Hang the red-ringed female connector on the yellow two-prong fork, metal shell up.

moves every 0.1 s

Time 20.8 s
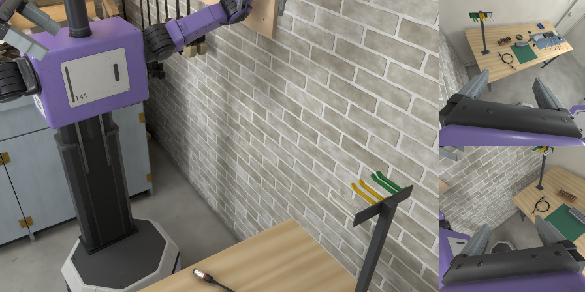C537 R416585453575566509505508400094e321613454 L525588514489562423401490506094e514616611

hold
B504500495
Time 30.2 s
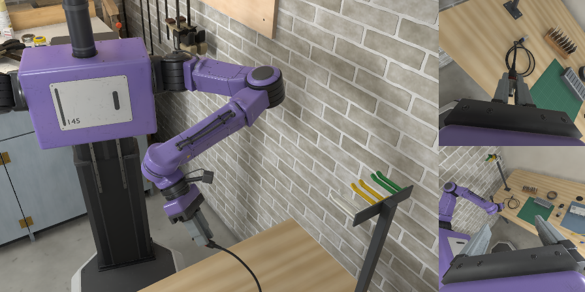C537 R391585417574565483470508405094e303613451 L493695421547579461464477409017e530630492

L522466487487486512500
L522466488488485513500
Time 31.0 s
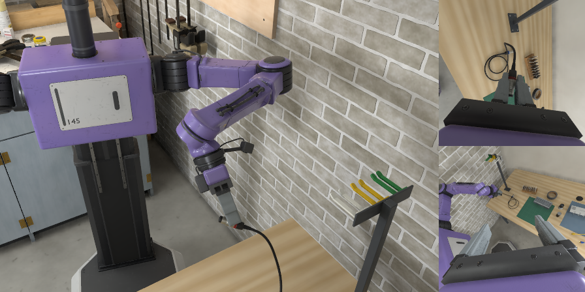C537 R391585417574565483470508405094e303613451 L509670414536581453510447416017e537630508

L523465494489485514500
L523466495489485514500
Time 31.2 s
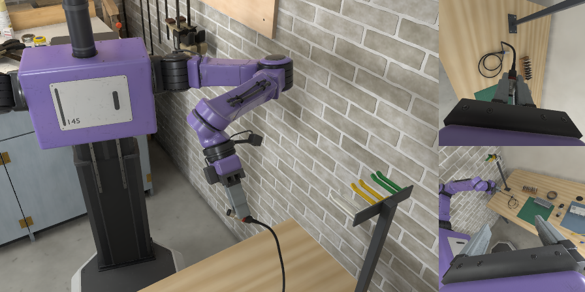C537 R391585417574566483470508405094e303613451 L514664412533581451523443421017e538630511

L524467495490485515500
L524467496490486515500
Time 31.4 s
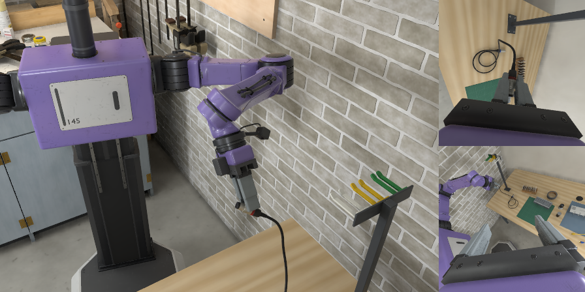C537 R391585417574565483470508405094e303613451 L518658411530580449536441428017e539630513

L524467497490486515500
L524468498490486515500
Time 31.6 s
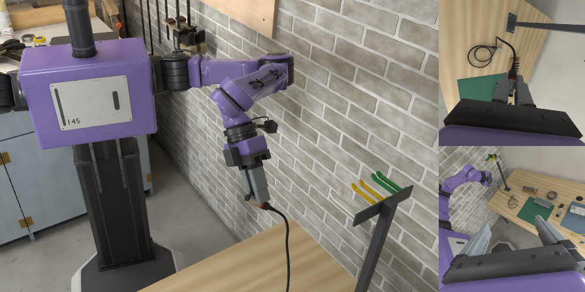C537 R391585417574566483470508405094e303613451 L522652411527580446547440435017e539629515

L525469499490486515500
L525470500490486515500e502503508
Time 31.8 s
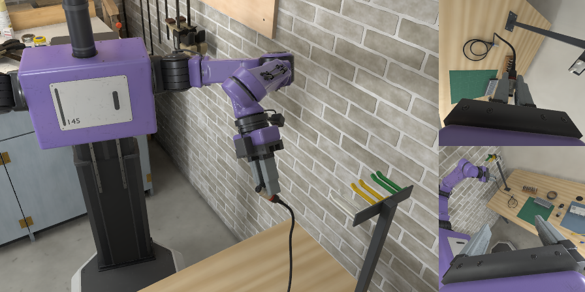C537 R391585417574566483470508405094e303613451 L527647411524579444559442443017e540629517

L525471500490486515500
L525472501491486516500
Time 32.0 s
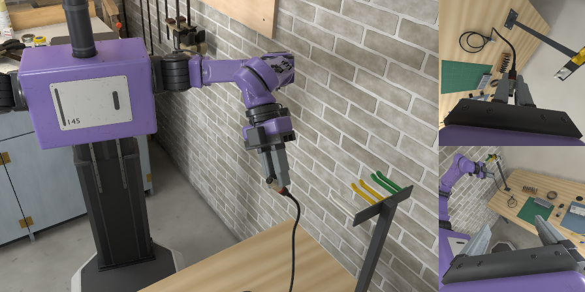C537 R391585417574566483470508405094e303613451 L531642411521578441569445452017e540630518

L526473501491486516500
L526475502491486516500
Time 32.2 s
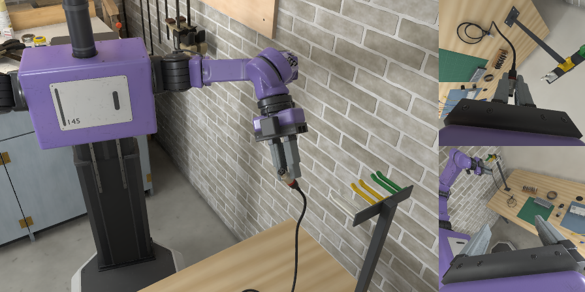C537 R391585417574566483470508405094e303613451 L536637411518577439578450462017e540630519

L525476503491487516500
L525478504491487517500
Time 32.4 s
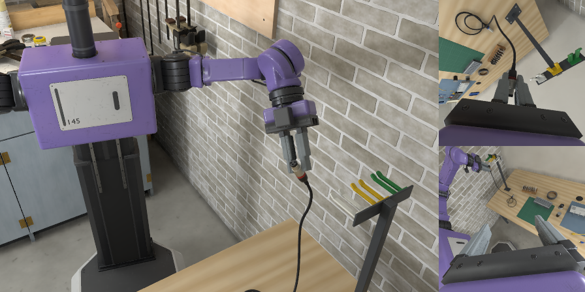C537 R391585417574566483470508405094e303613451 L540633411516575436586457471017e540630520

L525479504491487517500
L525481504491487517500
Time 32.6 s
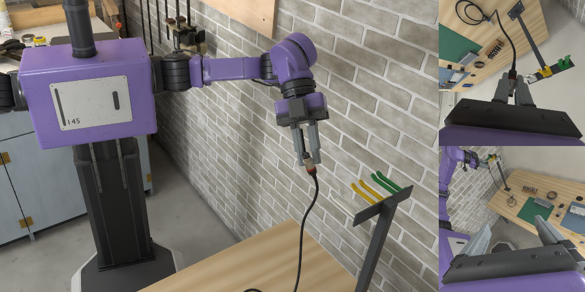C537 R391585417574566483470508405094e303613451 L545629412513573433592466480017e541630522

L525483505491488517500
L524486505491488518500
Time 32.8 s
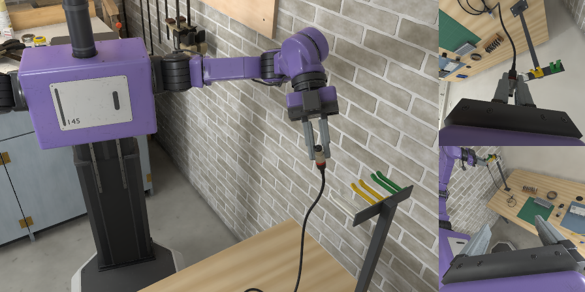C537 R391585417574566483470508405094e303613451 L549626413510571430596475489017e541630523

L522488505492489518500
L519491504492490517500
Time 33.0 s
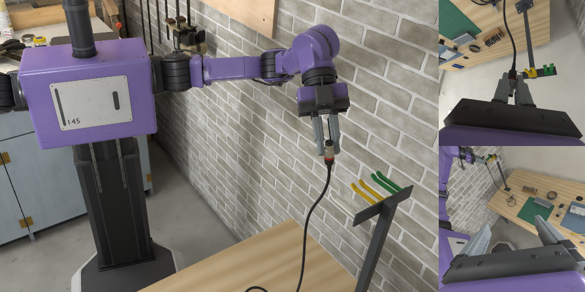C537 R391585417574566483470508405094e303613451 L553624414507568427599486497017e541631524

L516493503493491515500
L512496502495493511500
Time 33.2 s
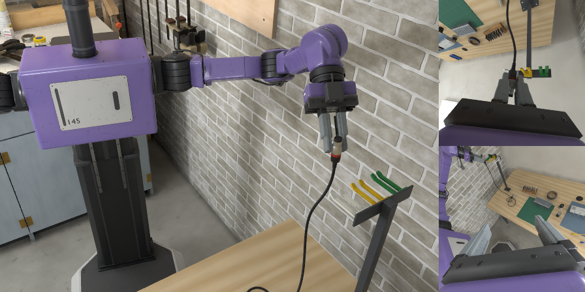C537 R391585417574566483470508405094e303613451 L556623414505566425600495503017e541631526

L508497501497496507500
hold
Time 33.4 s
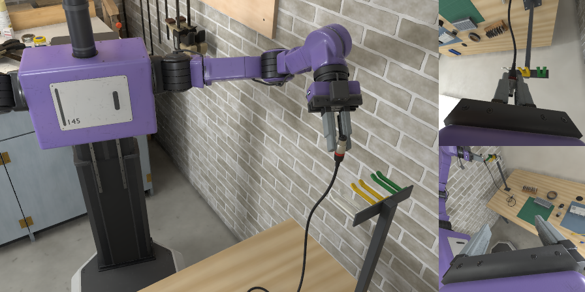C537 R391585417574566483470508405094e303613451 L558623414504565424600499505017e541631526

L502499500499499501500
L500500500
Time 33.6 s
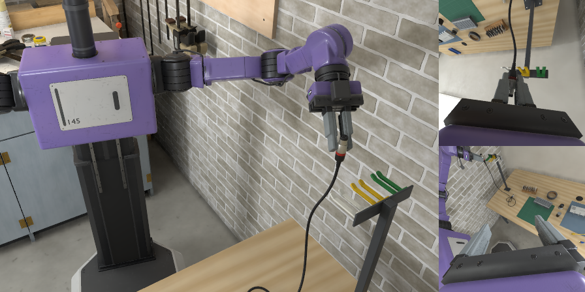C537 R391585417574566483470508405094e303613451 L558623414504564424600500506017e541632526

hold
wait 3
L502500499
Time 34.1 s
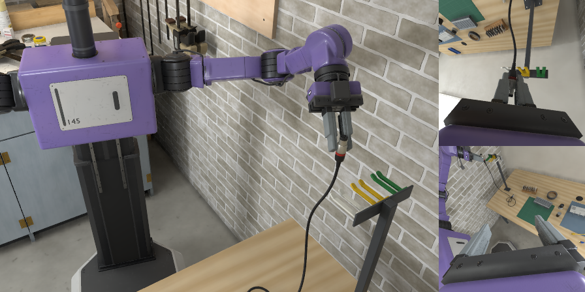C537 R391585417574566483470508405094e303613451 L558623414505564424600500506017e541632526

L504500496
L507501492500500501500
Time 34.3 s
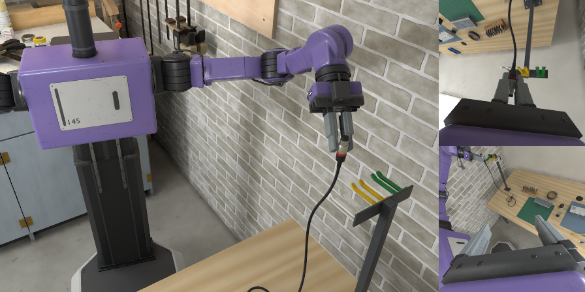C537 R391585417574566483470508405094e303613451 L559623414504564424600500506017e541632526

L510501487
L512501485
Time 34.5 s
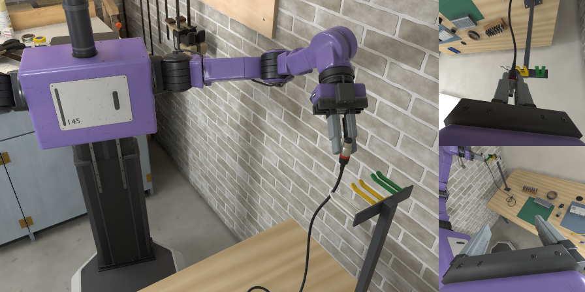C537 R391585417574566483470508405094e303613451 L560623412504564424600501505017e541631523

L512501484
L510500485500500499500
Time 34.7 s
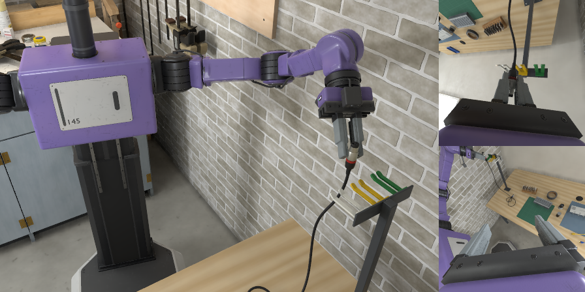C537 R391585417573566483470508405094e303613451 L562623409504565424600501505017e540630520

L509500485
L509499485
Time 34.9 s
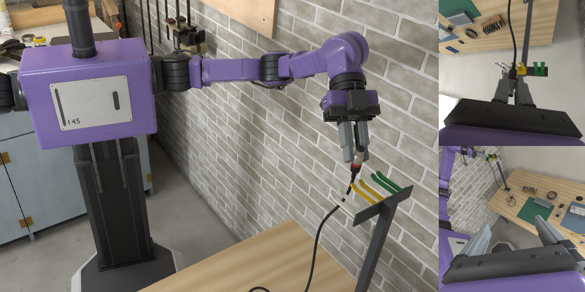C537 R391585417573566483470508405094e303613451 L564623406504565424600500505017e540630517

L509500485
L509500485
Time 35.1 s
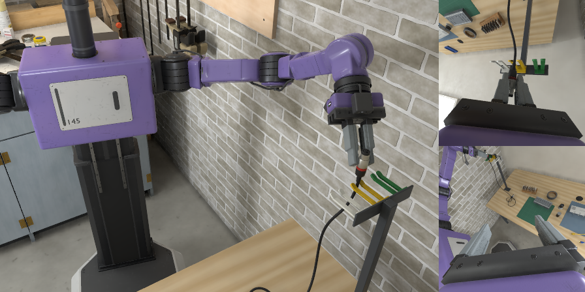C537 R391585417574566483470508405094e303613451 L566623403504565424600500505017e539629514

L509501486
L508503487
